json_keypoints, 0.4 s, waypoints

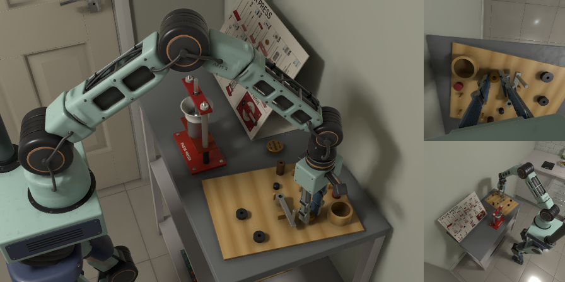R 576 -176 40, 0 0 -100, -94 -34 0, 26. Base. Camera 82 -848 1089, 24 66 -71, 94 -35 -1
{"arm": {"points": [575.7, -176.2, 160.2, 597.8, -168.2, 40.2, 554.3, -184.0, 40.1]}, "base": [0.0, 0.0, 0.000]}

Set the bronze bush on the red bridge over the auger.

{"arm": {"points": [569.3, -165.5, 221.5, 586.3, -159.4, 101.6, 553.1, -171.5, 101.4]}, "base": [-0.1, 0.0, 0.000]}
